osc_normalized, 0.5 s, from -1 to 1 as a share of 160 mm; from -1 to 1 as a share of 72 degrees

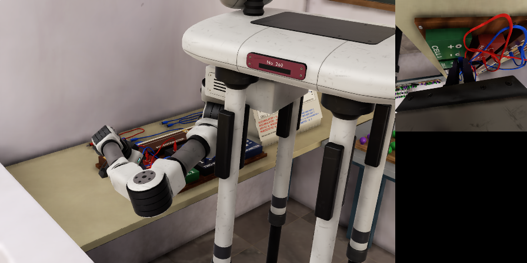R 533 45 902, 5 -67 -74, 100 7 1, 11. Base. Camera -440 1020 1676, 55 -72 -42, -79 -61 3

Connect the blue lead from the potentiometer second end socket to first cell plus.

[0.004, -0.003, -0.111, -0.006, 0.004, 0.000, 1.00, 0.000, 0.000, 0.000]
